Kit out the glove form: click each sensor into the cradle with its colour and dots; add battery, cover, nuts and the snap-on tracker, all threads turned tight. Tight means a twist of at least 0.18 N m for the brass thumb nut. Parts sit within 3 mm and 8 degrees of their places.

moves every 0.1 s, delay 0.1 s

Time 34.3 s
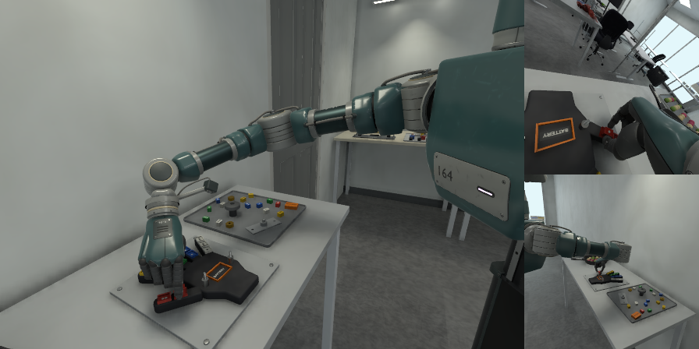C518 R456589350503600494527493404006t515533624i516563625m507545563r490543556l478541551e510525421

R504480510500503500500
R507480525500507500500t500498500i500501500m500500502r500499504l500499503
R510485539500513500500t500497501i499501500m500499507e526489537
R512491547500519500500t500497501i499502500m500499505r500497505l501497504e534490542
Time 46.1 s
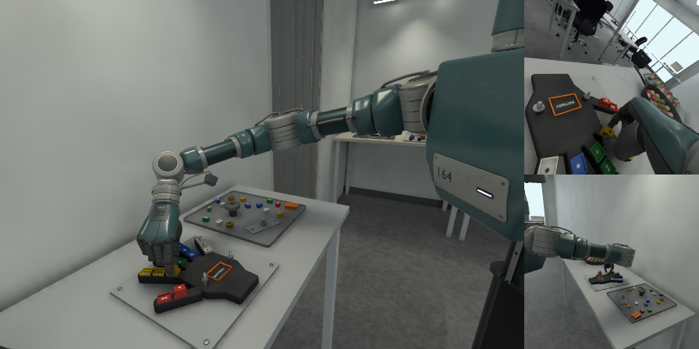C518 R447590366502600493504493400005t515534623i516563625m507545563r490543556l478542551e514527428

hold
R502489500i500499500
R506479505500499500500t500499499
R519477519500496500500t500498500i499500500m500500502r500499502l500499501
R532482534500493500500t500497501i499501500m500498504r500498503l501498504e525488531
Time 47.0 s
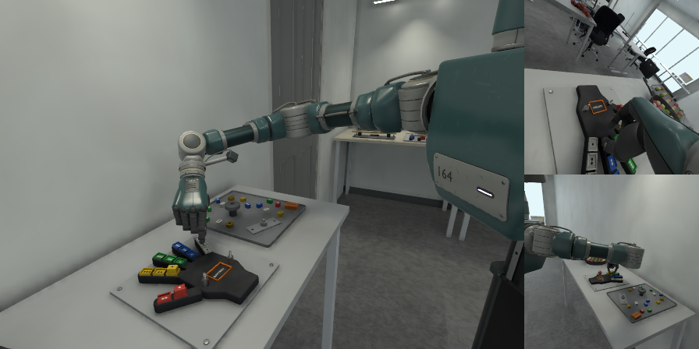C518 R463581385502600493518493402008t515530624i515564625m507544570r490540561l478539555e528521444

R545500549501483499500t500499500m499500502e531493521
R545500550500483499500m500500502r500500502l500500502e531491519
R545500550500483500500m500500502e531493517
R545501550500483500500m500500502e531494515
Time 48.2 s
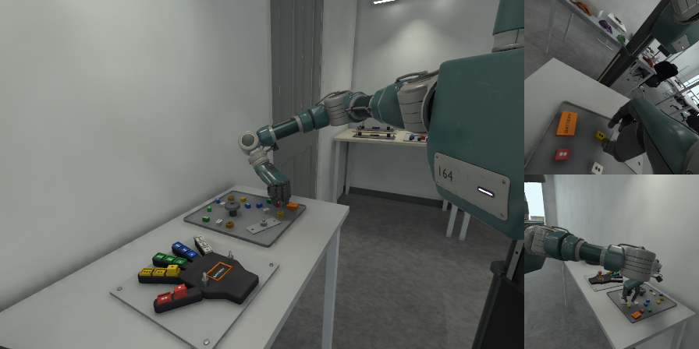C518 R511588441506600495570493429010t515529624i516565625m506544574r490540566l478539559e563515462

R501500499
hold
R501500499
R501507498
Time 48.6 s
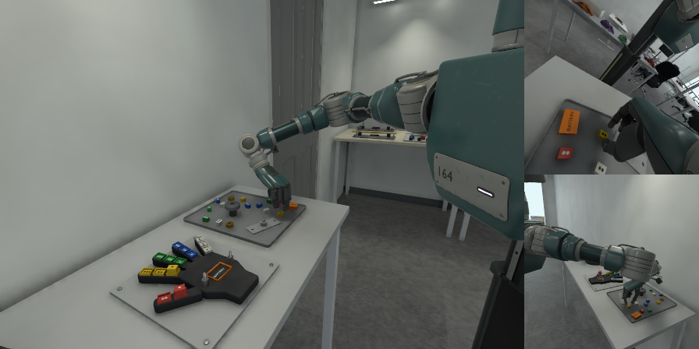C518 R511591441506600496571493430010t515529624i516565625m506544574r490540566l478539559e563515462

R501513497t500502500i500498500
R501511498500500499500t500504500i500496500
R501505499i500496500
R501501499t500504500i500495500
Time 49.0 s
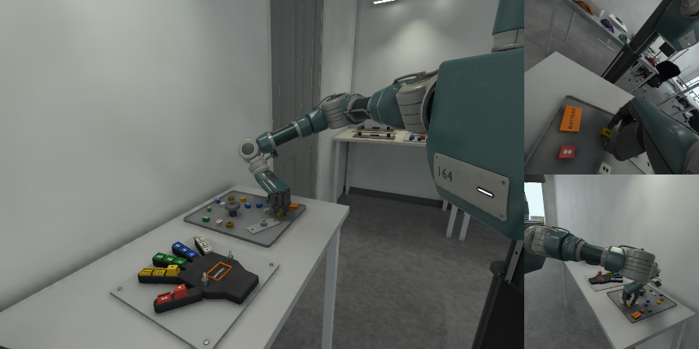C518 R511595440506600496571492430008t515531624i516563625m506544574r490540566l478539559e562517461

R501500499t500503500i500495500
Rt500504500i501495500
Rt500502499i500497499m500500499
R500498499t500507498i501493497m500500497r500500497l501500498
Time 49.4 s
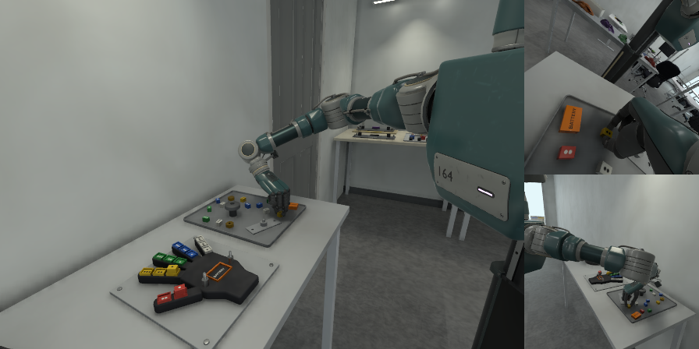C518 R511595440507600495571492430003t515533625i516559626m506544574r490540566l478539559e562517461

R500490499t501509497i502491496
R499480496500501501500m500500497r500500497l501501497
R492470488500504500500t501511497i501491497m500500497r500500497
R481467478500506500500m500500497r500500497l500500498
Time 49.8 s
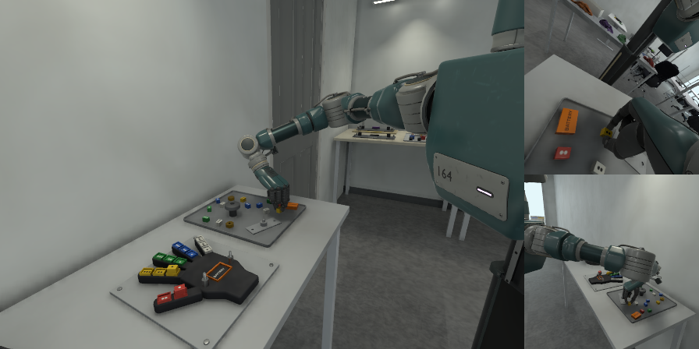C518 R510590440506600495570492429002t515534624i517558625m506544571r490540563l479540556e563516461

R469475466500509500500t501510497m500500497r500500497l500500498
R461487459500512500500
R458495455499515500500m500500497r500500497l500501498e468505489
R458498455500517501500
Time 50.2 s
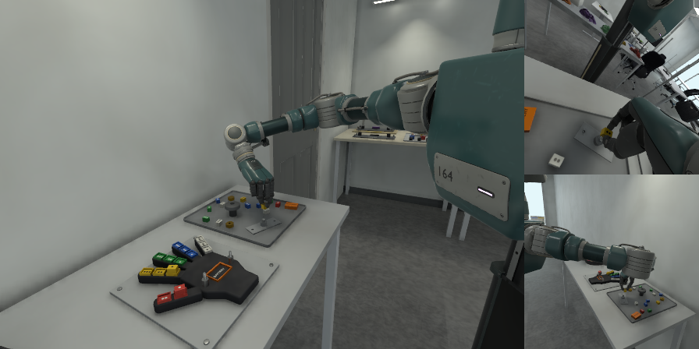C518 R496581425506600495559492419002t515534624i516559625m507544568r490540560l479540554e555517459

R458499455500517501500
R458500455500517501500m500500497r500501498l500501498
R458500455500517501500
R458500455500517501500e468505480
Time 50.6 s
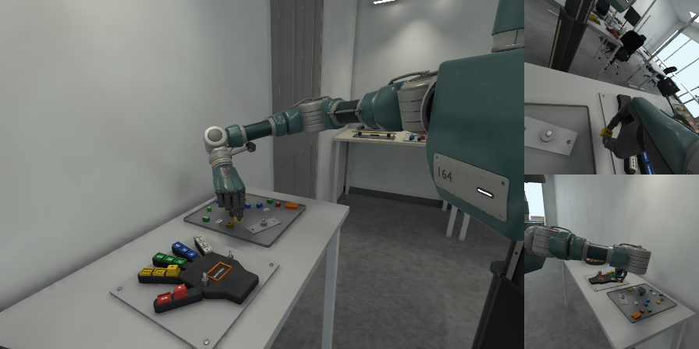C518 R477581405504600494537493407002t515534624i516559625m507544565r490541557l478541552e541519453

R458499455499517501500m500501498r499501499e470503479
R458499455500517501500e468503476
R458500455500516501500
R458501456500515501500r500502499
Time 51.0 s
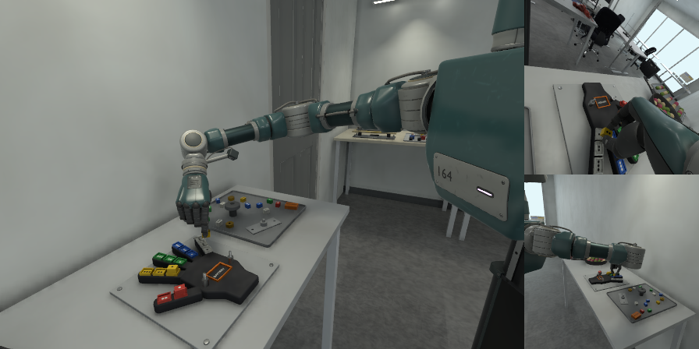C518 R459581386503600493513493401002t515534624i516559625m507545562r490541556l478542551e528521444

R460501458500513501500
R464503463500511501500
R474506473500507501500
R485509484
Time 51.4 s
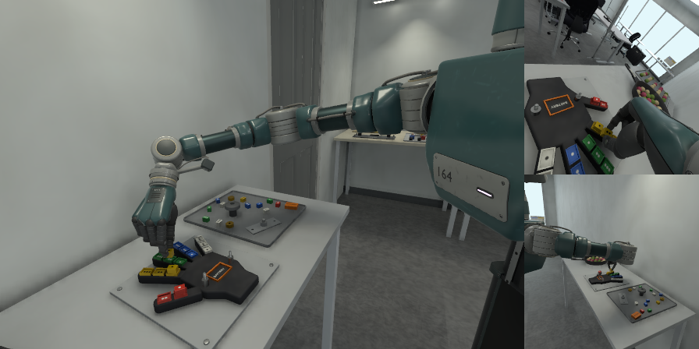C518 R442582369502600492495493400003t515534624i516559625m507545562r490543555l478542551e515523430

R494507493501501501500
hold
R502500499500501501500
hold
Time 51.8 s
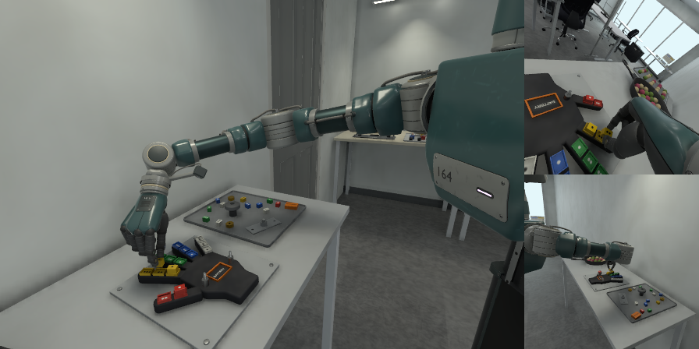C518 R440584366501600493494493400003t515534624i516559625m507545562r490543555l478542551e512525425

hold
R500506499500501500500e500501498
R500512499500503500500e500504498
R501512499e500504498
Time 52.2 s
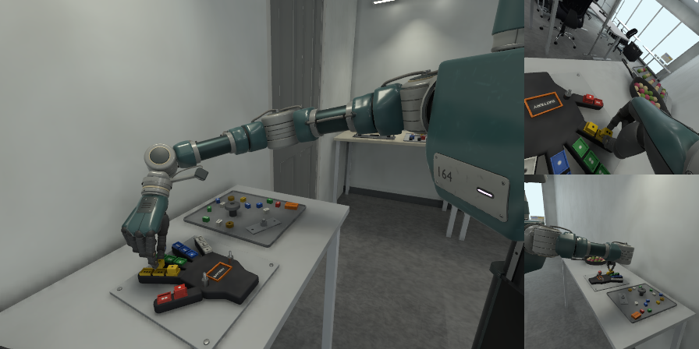C518 R439586366500600493492493401003t515534624i516559625m507545562r490543555l478542551e512525426

R501508499
R501503499
hold
hold
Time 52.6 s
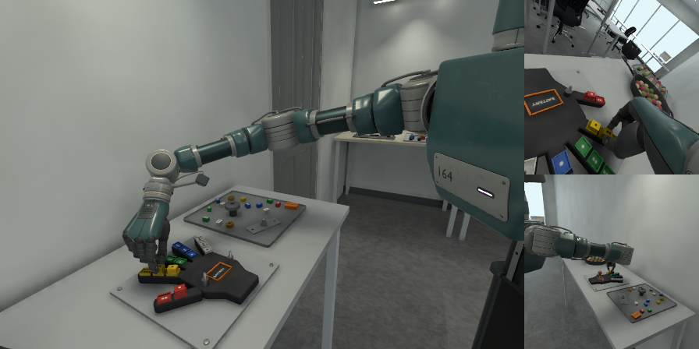C518 R439589366500600493490493401002t515535624i516559625m507545562r490543555l478542551e512526425

Rt503518494i503483494m500499502r500500501
R502503500t504528488i505472487l500500501
R502505500t505533484i507468483m500500501
R502508500l501500500
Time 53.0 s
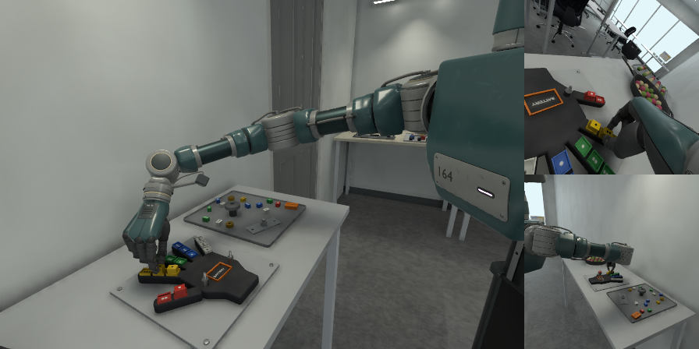C518 R439589366500600492490492401001t515536624i516558625m507544564r490543556l478542552e512526425

R502510501m500501499l500500499
R503512501r500500499
R503515501t505531485
R503518502
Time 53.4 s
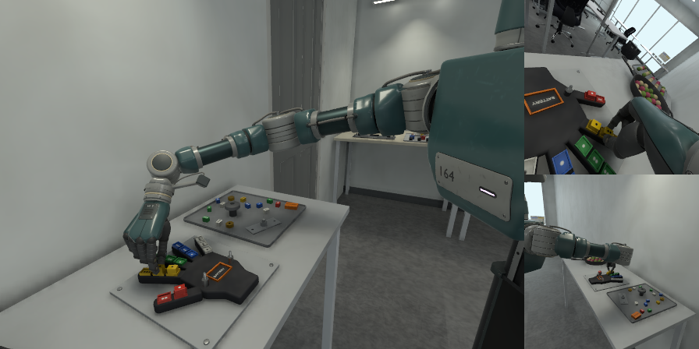C518 R439589366500600492490492401000t515536623i516558625m507545563r490543556l478542551e512527425

R503519502
R503521502
hold
R503519502
R503514501
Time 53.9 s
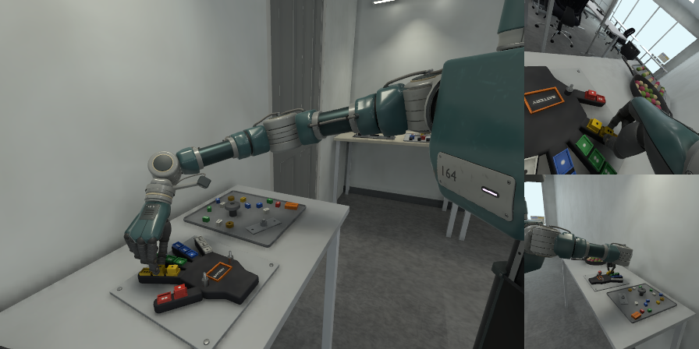C518 R439590366499600491490491401000t515537623i516559625m507545563r490543556l478542551e512527425

R502509500t503523490i505474488
R502505499t501508497i502491497
R502502499t500499500i500501500
R502501499
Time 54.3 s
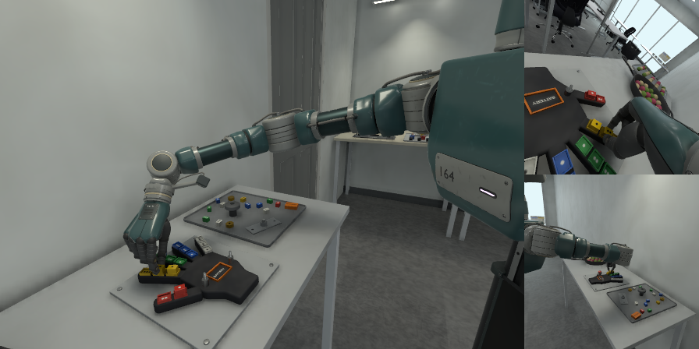C518 R439589366500600492490492401001t515536623i516559625m507545563r490543556l478542551e512527425

Rt500499500i499502500
R502501499t500499500i499502500
Rt500498500i499503500
Rt500498500
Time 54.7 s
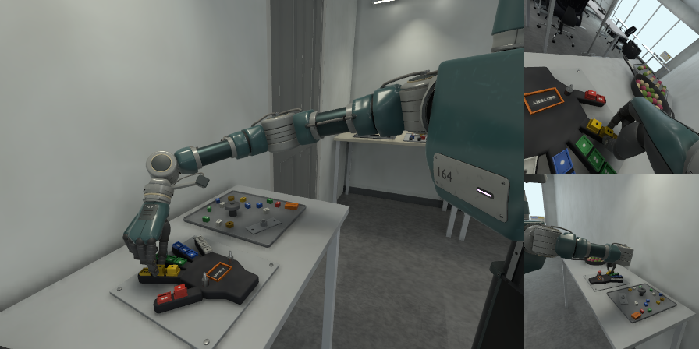C518 R439590366500600493490493401005t515534623i515561625m507545563r490543556l478542551e512527425

Ri500501500
R502493500m500500501r500500501
R503483503500501500500t500498500m500501503r500499502l500499501
R507478515500505500500t500498501m500499506r500498506l501498505
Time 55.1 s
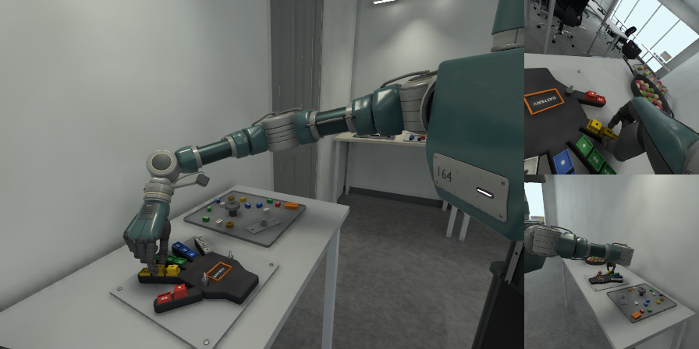C518 R440588367500600493490493401008t515532623i515564625m507545563r490543556l478542551e513527425

R514481535500511500500i500501500m500497506r500499504l501499504e525487534
R521487551500519500500m499498506r500497505l501499506e537485545
R524493559500527500500t500499500m499501503r500498504
R525498561500534500500m499501503l500499504
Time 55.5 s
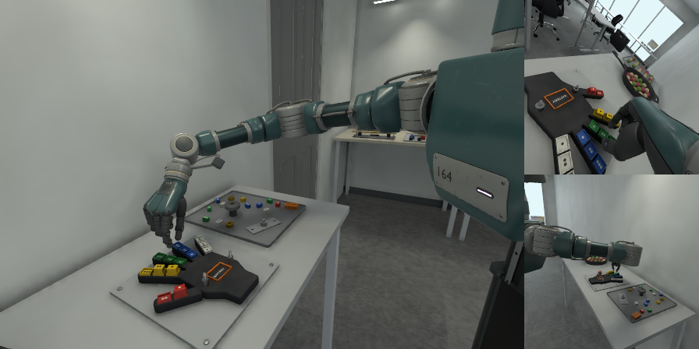C518 R446581383499600493469493405009t515530624i515565625m506543571r490540562l478540557e523521439

R524500561500538500500m500500502
R524500560500540500500m500499503r500501501
R524499560500541500500m500500502r500501501
R525499560500541500500r500501501l501500500
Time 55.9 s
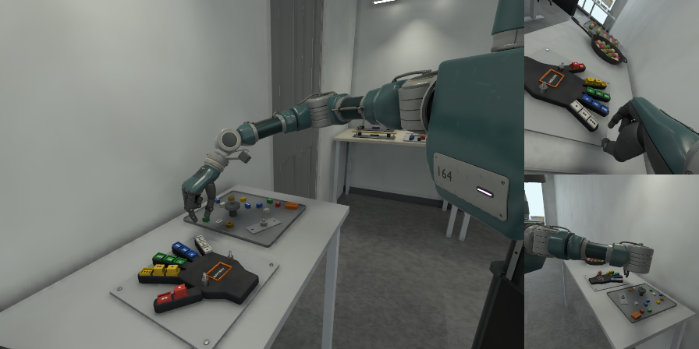C518 R454581407495600495428493431010t515529624i515565626m506543573r490539565l478539559e547516457

R525499560500541500500
R524500560500541500500r500500501
R523500561500541500500
R523500561501540500500
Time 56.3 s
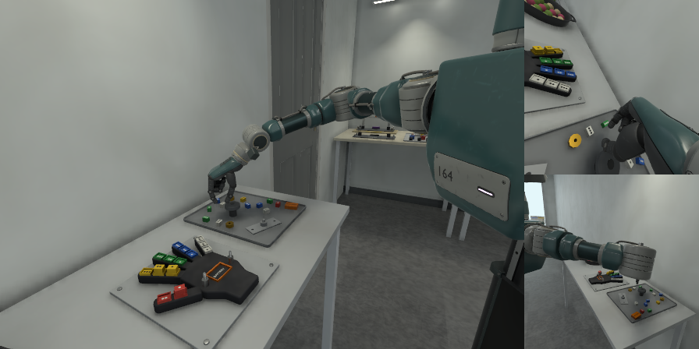C518 R465581438493600499401493492010t515529624i515565626m506544574r490540566l479539559e568511463

R523500561501539500500
R523505559500536500500
R521512554500529500500
R516519541500520499500
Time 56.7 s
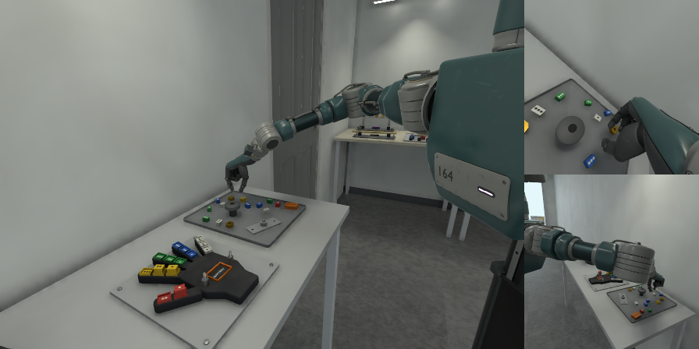C518 R475583464493600503411493545010t515529624i515565626m506544574r490540566l479539559e578509464

R509523522501512499500
R503519507501506500500
R501509500
hold
